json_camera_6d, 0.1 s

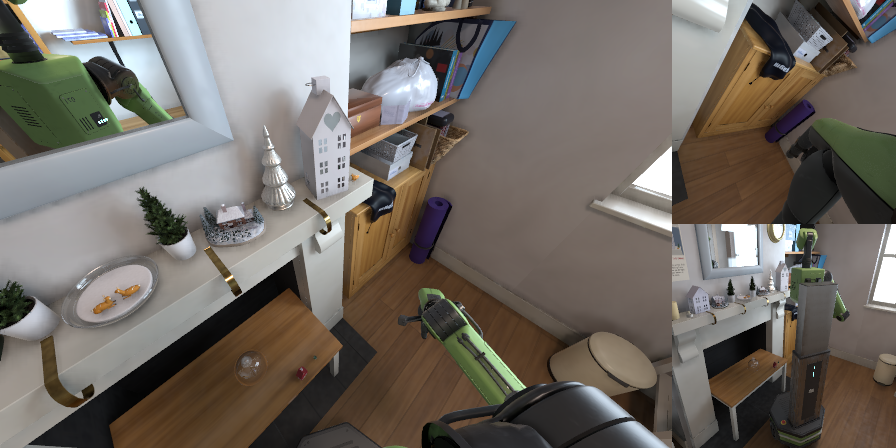R 258 267 705, 13 72 68, 22 -69 69, 70, tips 15 -13 123, 15 101 125, 7 44 74, -10 40 66. Base. Head -14 45. Camera 1179, 0 -71 -70
{"arm": {"position": [0.258, 0.267, 0.705], "rotation": [-0.967, -0.059, 0.247, 0.218, -0.690, 0.690], "gripper": 0.070, "thumb": [0.015, -0.013, 0.123], "index": [0.015, 0.101, 0.125], "middle": [0.007, 0.044, 0.074], "ring": [-0.010, 0.040, 0.066]}, "base": [0.000, 0.000, 0.000], "head": [-0.249, 0.781]}

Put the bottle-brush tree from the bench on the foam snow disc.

{"arm": {"position": [0.258, 0.267, 0.705], "rotation": [-0.967, -0.059, 0.246, 0.218, -0.690, 0.691], "gripper": 0.070, "thumb": [0.015, -0.012, 0.123], "index": [0.015, 0.106, 0.123], "middle": [0.007, 0.044, 0.074], "ring": [-0.010, 0.040, 0.066]}, "base": [0.000, 0.000, 0.128], "head": [-0.248, 0.779]}
